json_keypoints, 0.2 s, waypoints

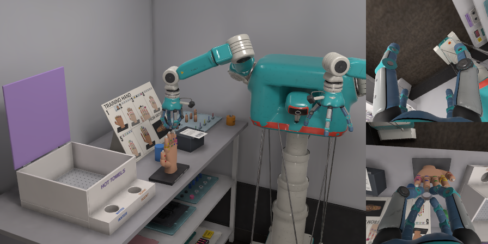R 368 -478 218, 1 -2 -100, 67 -74 2, 20, tips 0 -16 123, 16 0 123, 0 17 123, -18 0 123. L 489 147 350, 0 0 -100, 0 -100 0, 126, tips 0 73 123, 73 0 123, 0 -73 123, -73 0 123. Base. Camera 2021 205 921, -87 -33 -36, -36 93 0
{"right": {"points": [366.2, -475.2, 337.5, 354.4, -462.7, 217.1, 381.3, -492.5, 218.0], "thumb": [0.0, -16.5, 122.7], "index": [15.7, 0.0, 122.8], "middle": [0.0, 17.1, 123.2], "ring": [-17.8, 0.0, 123.4]}, "left": {"points": [488.9, 147.2, 469.7, 488.7, 74.1, 349.7, 488.7, 220.2, 349.7], "thumb": [0.0, 72.7, 123.1], "index": [72.8, 0.0, 123.1], "middle": [0.0, -72.8, 123.1], "ring": [-72.8, 0.0, 123.1]}, "base": [0.0, 0.0, 0.000]}

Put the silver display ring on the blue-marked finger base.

{"right": {"points": [365.5, -475.9, 335.1, 359.2, -467.6, 214.9, 376.0, -486.2, 215.4], "thumb": [0.0, -15.8, 122.1], "index": [13.6, -1.0, 121.9], "middle": [0.0, 14.1, 122.2], "ring": [-15.5, 0.0, 122.4]}, "left": {"points": [488.6, 147.2, 469.7, 488.5, 74.1, 349.7, 488.5, 220.2, 349.7]}, "base": [0.1, 0.0, 0.000]}
